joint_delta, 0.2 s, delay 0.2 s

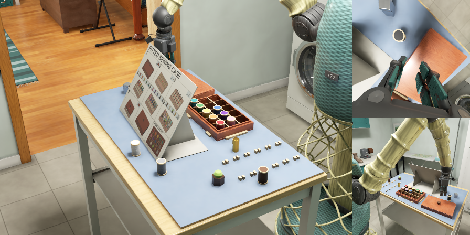R joints 161 33 -23 115 -34 -38 69, 554 -570 119, -1 0 -100, -97 -25 1, 35. Torso joints 605. Base. Camera 1631 1027 1032, -49 -70 -51, -81 59 -3

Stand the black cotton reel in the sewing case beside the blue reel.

R446546542394483455427500 T501 B500500500
